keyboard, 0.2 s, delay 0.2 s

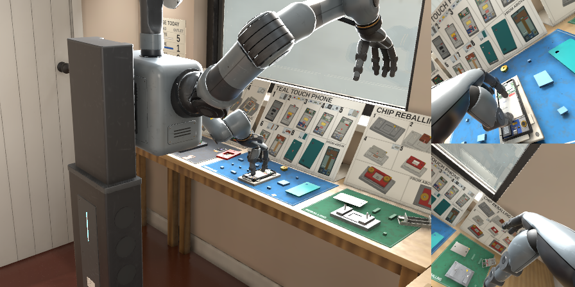R 422 230 1315, 0 100 1, 75 -1 66, 96, tips 17 -13 122, 29 106 123, 6 107 125, -18 107 121. L 166 634 1612, 2 100 0, -61 1 -79, 19, tips 16 -22 124, 26 -70 125, 6 -44 67, -13 -42 59. Base. Camera 667, 1 32 95, 100 -3 0

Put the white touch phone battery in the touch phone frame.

L> z3 middle 0 1 1 ring 0 -1 1
